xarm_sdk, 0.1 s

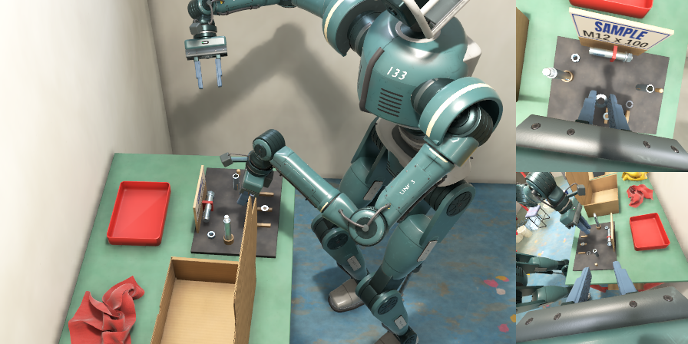R 418 -342 251, 25 71 -66, 93 -36 -4, 40. L 462 -61 95, 27 -20 -94, -58 -81 1, 22. Base. Camera 919 1006 1413, -29 -62 -73, -89 45 -2
right.set_servo_cartesian([418.4, -342.0, 250.8, -176.9, -48.6, 66.4])
right.set_gripper_position(311)
left.set_servo_cartesian([461.8, -61.1, 94.7, 179.7, -19.7, -35.4])
left.set_gripper_position(169)
base.move(0.0, 0.0, 0.0)

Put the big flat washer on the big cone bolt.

right.set_servo_cartesian([418.4, -341.8, 250.8, -176.9, -48.6, 66.4])
left.set_servo_cartesian([486.7, -30.7, 125.9, 179.6, -19.7, -29.9])
left.set_gripper_position(1)
base.move(-0.1, 0.1, 0.0)
